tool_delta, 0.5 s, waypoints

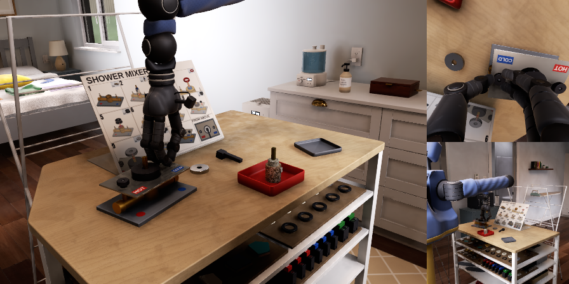R -128 330 846, -2 100 -2, -48 -2 -88, 12, tips 0 -18 176, 15 16 177, -15 16 178. Camera 420, -1 33 94, 100 4 0

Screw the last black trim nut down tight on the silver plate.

R502502499500497607489t500514494i500491497m500490496
